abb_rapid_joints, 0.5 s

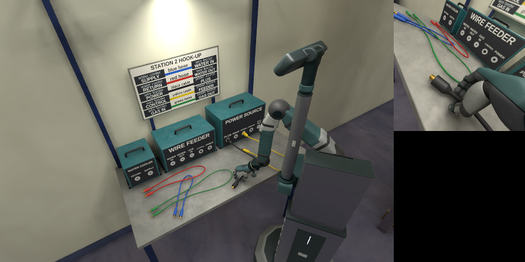R joints -91 45 134 -39 16, 31 439 867, -16 7 -98, 20 98 3, 27, tips 15 26 124, 21 68 126, 4 68 126. Torso joints 722. Base. Camera -875 186 1977, 69 40 -59, 44 -89 -10
MoveAbsJ [-90.7,44.9,134.0,-39.0,15.5], vmax, fine, tool0;
g_MoveTo 26.9;
Set_thumb [14.9,26.0,124.3];
Set_index [21.1,68.0,125.6];
Set_middle [4.1,67.7,125.5];
Set_torso [721.6];
Set_base [0.0,0.0,0.0];

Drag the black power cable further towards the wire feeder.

MoveAbsJ [-90.8,45.0,134.0,-39.1,15.6], vmax, fine, tool0;
g_MoveTo 16.3;
Set_thumb [14.8,30.5,124.4];
Set_index [21.0,62.2,125.6];
Set_middle [4.1,62.2,125.5];
Set_base [0.2,0.0,0.0];
